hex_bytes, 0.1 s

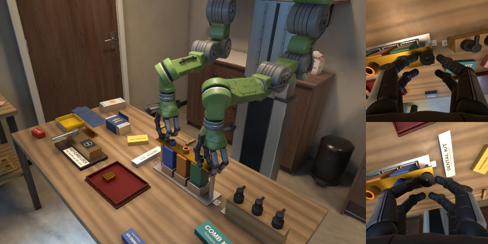R -48 528 890, 0 100 0, -52 -1 85, 29, tips 17 -22 146, 18 23 146, -18 10 142, -18 -11 142. L 100 526 689, 0 100 0, 52 0 -85, 36, tips 19 26 147, 18 -26 146, -18 -26 147, -18 26 146. Base. Camera 1496, 1 47 88, 100 -3 0

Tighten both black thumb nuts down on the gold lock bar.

800800800800800800AD98087EE80780080080080081780F8007E980F800800800800800800B79800800800800800800800800800800800800800800800
